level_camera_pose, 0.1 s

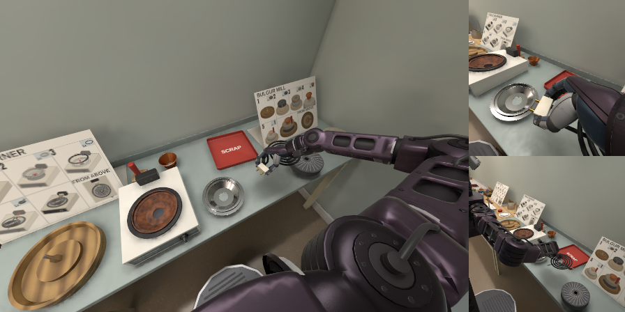R 108 473 352, -39 84 -37, -68 0 73, 34, tips 14 16 104, 18 62 105, 3 62 104, -10 46 99, -27 93 82. Base. Head -29 49. Camera 638, 0 75 66, 100 0 0
R527618338461584463432500573034t500500500i500500500m500500500r500500500l500500500 B500500500 E500500

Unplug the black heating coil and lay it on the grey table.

R527631337469585458420500560019t501538484i499479494m500490497r501490495l500501499
